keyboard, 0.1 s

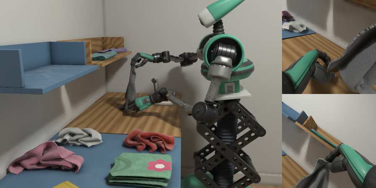R -50 217 1636, -73 67 -14, -66 -74 -12, 0, tips 16 39 124, 24 48 125, 6 47 124, -10 43 56, -22 42 51. L -50 455 1583, -51 54 67, 80 1 60, 31, tips 15 -25 124, 24 -70 125, 6 -71 125, -10 -40 66, -21 -39 60. Base. Camera 511, 0 23 97, 100 0 0

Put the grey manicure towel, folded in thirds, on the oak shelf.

L> a2 f1 w1 z3
